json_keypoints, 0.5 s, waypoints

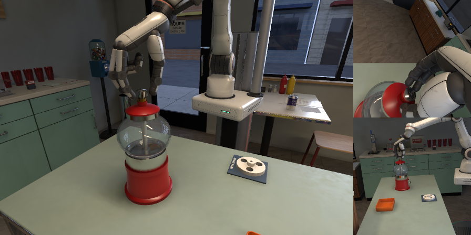R 699 105 328, 0 1 -100, 90 -44 -1, 38, tips 21 37 177, 33 96 178, 9 96 178, -14 57 94, -31 55 85. Base. Camera 1019 505 450, -70 -61 -38, -65 76 -1
{"arm": {"points": [699.0, 103.8, 447.8, 673.0, 118.2, 327.9, 725.1, 92.7, 327.6], "thumb": [20.8, 37.0, 176.9], "index": [33.4, 96.4, 178.3], "middle": [9.1, 96.2, 177.9], "ring": [-13.9, 57.3, 93.8], "little": [-30.6, 55.4, 84.9]}, "base": [0.0, 0.0, 0.000]}

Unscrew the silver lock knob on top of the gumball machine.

{"arm": {"points": [700.3, 105.9, 447.2, 691.4, 133.7, 327.3, 708.8, 78.6, 327.2], "thumb": [20.9, 37.1, 176.9], "index": [33.5, 95.9, 178.5], "middle": [9.1, 96.5, 177.9], "ring": [-14.0, 57.5, 93.2], "little": [-30.3, 55.4, 85.0]}}
